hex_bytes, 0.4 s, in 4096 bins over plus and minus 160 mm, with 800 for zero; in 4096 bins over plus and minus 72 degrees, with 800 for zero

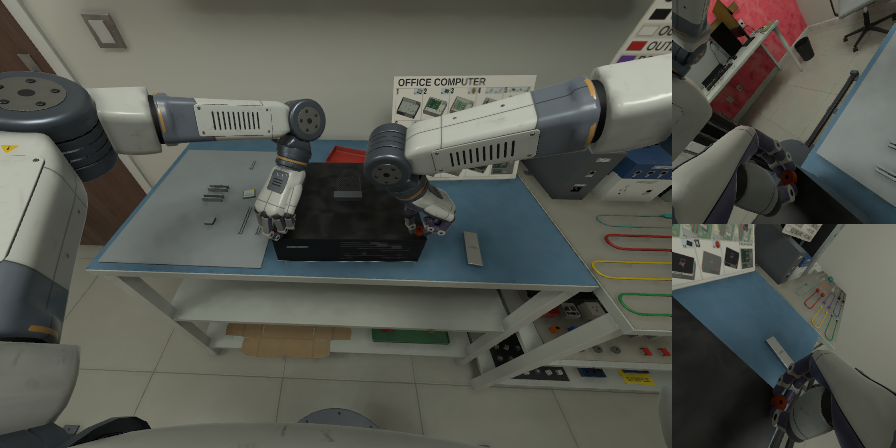R 180 401 349, 0 100 -1, 99 0 13, 12, tips 15 33 124, 24 60 125, 6 59 124, -10 40 64, -21 39 57. L -122 402 352, 0 100 0, 44 0 90, 11, tips 14 -33 124, 24 -60 126, 6 -59 125, -9 -40 63, -21 -39 58. Base. Head 4 48. Camera 510, 0 74 67, 100 0 0

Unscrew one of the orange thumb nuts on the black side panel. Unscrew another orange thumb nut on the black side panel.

8037F8806809802246FFF8008008008027F17FA8008008008017FF7CF7FA8007EA8098047F87F77FF24BFFF8137C87E97FA80F7F37F680A7EE8028027CA7FF7FF7DF800800800800800
